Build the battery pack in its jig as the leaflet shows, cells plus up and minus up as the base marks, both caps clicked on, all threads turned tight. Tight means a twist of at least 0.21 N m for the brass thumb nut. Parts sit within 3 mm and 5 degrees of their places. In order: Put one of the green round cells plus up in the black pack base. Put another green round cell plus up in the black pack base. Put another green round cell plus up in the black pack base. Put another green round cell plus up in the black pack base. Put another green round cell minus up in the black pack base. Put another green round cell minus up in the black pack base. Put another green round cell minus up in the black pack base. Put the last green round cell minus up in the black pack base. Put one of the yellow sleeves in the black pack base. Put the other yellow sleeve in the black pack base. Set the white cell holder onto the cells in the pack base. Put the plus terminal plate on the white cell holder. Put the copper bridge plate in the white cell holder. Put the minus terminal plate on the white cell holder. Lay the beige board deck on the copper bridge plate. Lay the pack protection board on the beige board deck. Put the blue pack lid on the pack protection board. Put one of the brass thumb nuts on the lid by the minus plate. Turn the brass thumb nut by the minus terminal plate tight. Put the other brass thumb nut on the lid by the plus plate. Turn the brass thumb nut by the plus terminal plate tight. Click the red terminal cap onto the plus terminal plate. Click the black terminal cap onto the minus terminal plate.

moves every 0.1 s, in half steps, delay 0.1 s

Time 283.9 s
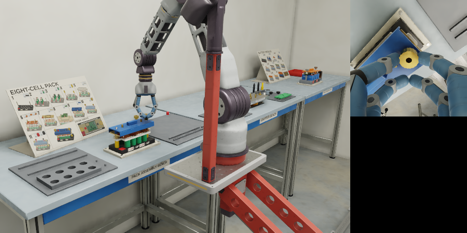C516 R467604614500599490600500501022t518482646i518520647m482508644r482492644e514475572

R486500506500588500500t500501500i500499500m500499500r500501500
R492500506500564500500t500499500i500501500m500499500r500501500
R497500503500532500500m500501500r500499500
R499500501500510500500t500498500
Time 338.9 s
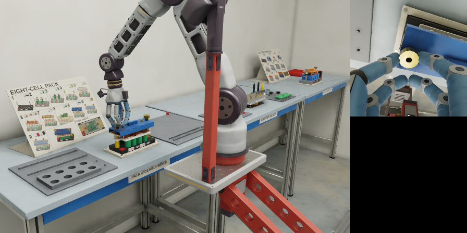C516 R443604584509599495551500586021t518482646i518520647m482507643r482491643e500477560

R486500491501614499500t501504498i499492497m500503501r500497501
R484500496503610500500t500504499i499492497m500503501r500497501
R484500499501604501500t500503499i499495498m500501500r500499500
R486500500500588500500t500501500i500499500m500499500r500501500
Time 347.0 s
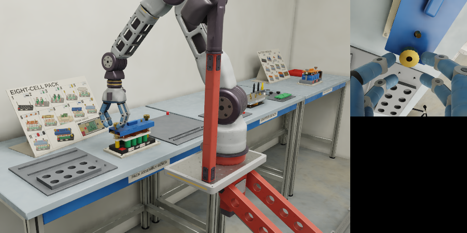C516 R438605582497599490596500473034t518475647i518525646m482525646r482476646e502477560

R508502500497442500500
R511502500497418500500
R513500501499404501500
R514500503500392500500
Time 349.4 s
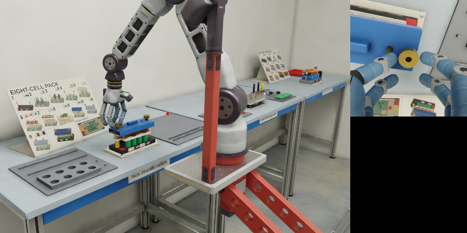C516 R435605588491600504459500409029t518478647i518523646m482523647r482477646e503476559

R497500489500426500500t500504500i500495500m500495500r500504500
R500500497500478500500i500501500r500504500
R501500504500534500500t500501500i500499500m500499500r500501500
R504500510500576500500t500509497i500487496m500490496r500510497
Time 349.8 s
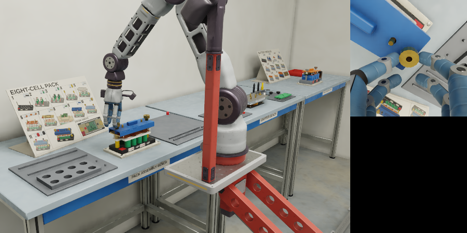C516 R435605587490599500491500400024t518481647i518522647m482517647r482482646e503476559

R506500511500596500500t500516493i500476490m500479490r500520491
R510500513501606499500t500519492i500474489m500477489r500522490
R511500511501608499500t500515494i500479491m500489495r500511495
R514500509500612500500t500514495i500481493m500495499r500505499
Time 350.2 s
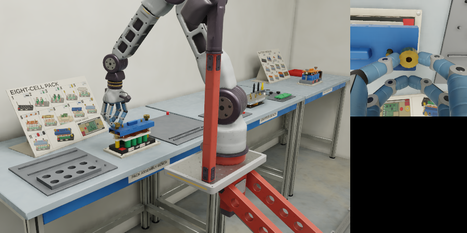C516 R436605589493599507430500429020t518483646i518519646m482505641r482493641e503476559

R516500507500616500500t501512496i500483494m500498500r500503500
R517500503501618499500t501511496i500485495m500499500r500501500
R517500497501618499500t501509497i500487496m500501501r500499500
R516500496500616500500t500507497i500490497m500503501r500497501
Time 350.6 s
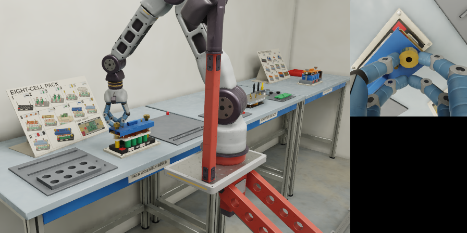C516 R440605591500599510400500503021t518483647i518519646m482506642r482492643e502476558

R514500492500616500500t500506498i500491498m500504502r500496502
R513500487499618499500i500492498m500504502r500496502
R511500486500618500500t500506498
R507500484501616499500m500502501
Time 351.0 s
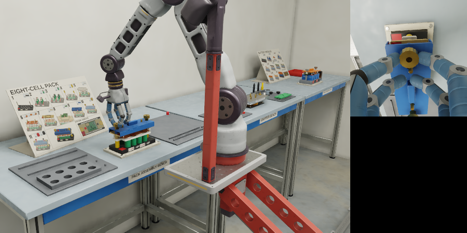C516 R443605589508600506435500576022t518482647i518520647m482510644r482488645e501477559

R503500483501616499500i500492498r500498500
R500500483499616499500t500505498m500502500
R497500483500618500500i500493498
R493500484500618500500i500492497m500501500
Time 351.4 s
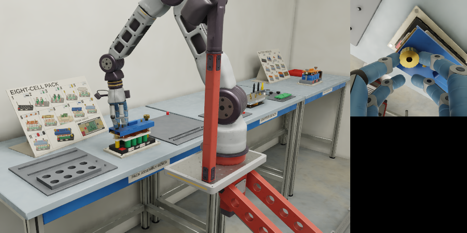C516 R444605585510599498513501599022t518482647i518520647m482511645r482487645e500477559

R490500484500616500500t501507498i500489497m500498499r500502499
R487500487500616500500t501508497i500486495m500495498r500505498
R484500490500616500500t501509497m500494498r500506498
R483500494500612500500m500496499r500504499
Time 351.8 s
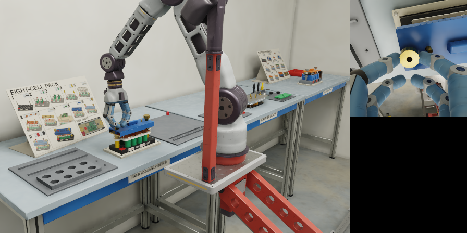C516 R442605582506599491583500556021t519483647i518520647m482509644r482489644e500477560

R483500497500608500500t500507498i500489497m500499500r500501500
R486500500501594499500t500503499i500495499m500501500r500499500
R489500503500578500500t500499500i500500501m500502500r500498500
R493500501500550500500i500501500m500502500r500498500
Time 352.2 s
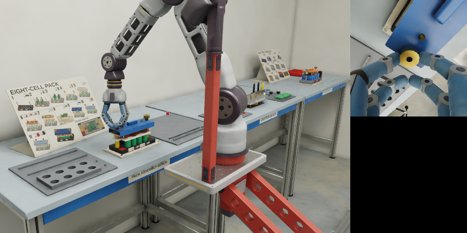C516 R439605581499599489599500488022t518483647i518521647m482507643r482491643e501477560

Rt500499500m500503501r500497501
Rt500499499i500501499
Rt500497499i500502499m500504500r500496500
Rt500494500i500506499m500509501r500492501
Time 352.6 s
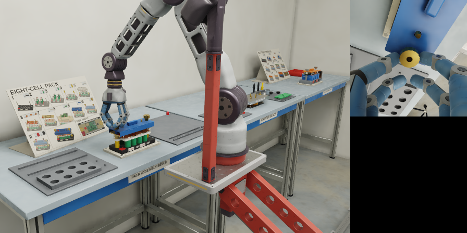C516 R438605582497599490596500473026t518481646i518523647m482510644r482488644e501477560

Ri500505500m500512502r500490502
Ri500502500m500511502r500491502
Ri500499500m500508502r500493502
Ri500498500
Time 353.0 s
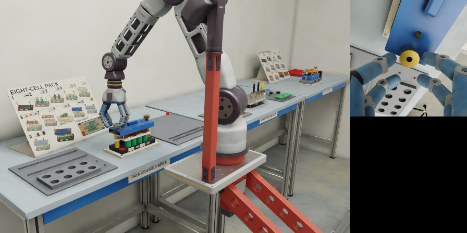C516 R438605582497599490596500473035t518475647i518527647m482521645r482479645e501477560

hold
hold
R504500499500470500500
R510500499500438500500m500501500
R513500501500414500500
